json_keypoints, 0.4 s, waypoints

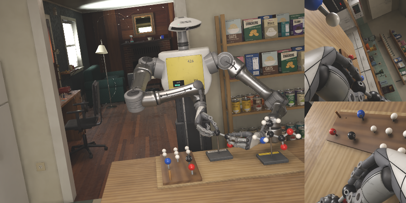R 502 145 145, 45 72 -53, 38 -69 -62, 15, tips 16 35 134, 25 65 135, 7 68 136, -11 43 71. L 529 220 115, -15 -97 17, -96 18 20, 20, tips 16 -33 134, 26 -70 135, 6 -70 135, -11 -47 60. Base. Camera 2174 164 648, -97 -18 -19, -16 98 -12
{"right": {"points": [447.7, 58.0, 208.8, 495.0, 156.6, 156.2, 508.3, 132.5, 134.7], "thumb": [16.0, 35.0, 134.5], "index": [25.5, 64.7, 135.2], "middle": [6.6, 67.7, 135.9], "ring": [-11.1, 43.0, 71.3]}, "left": {"points": [547.5, 336.9, 94.5, 509.8, 223.8, 118.8, 548.8, 216.3, 110.7], "thumb": [15.7, -33.1, 133.6], "index": [25.9, -69.8, 134.9], "middle": [6.0, -69.8, 134.9], "ring": [-11.0, -46.7, 60.1]}, "base": [0.0, 0.0, 0.000]}

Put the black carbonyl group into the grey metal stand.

{"right": {"points": [450.9, 66.3, 206.9, 500.5, 159.9, 149.6, 508.2, 146.2, 137.3], "thumb": [15.7, 35.7, 134.2], "index": [25.4, 64.8, 135.6], "middle": [6.7, 58.7, 132.8], "ring": [-11.1, 43.0, 71.0]}, "left": {"points": [542.2, 325.3, 96.8, 510.7, 211.5, 121.4, 535.3, 206.4, 116.2], "thumb": [18.8, -63.4, 121.5], "index": [23.2, -55.3, 129.9], "middle": [5.8, -54.2, 128.1]}, "base": [0.1, -0.1, 0.000]}
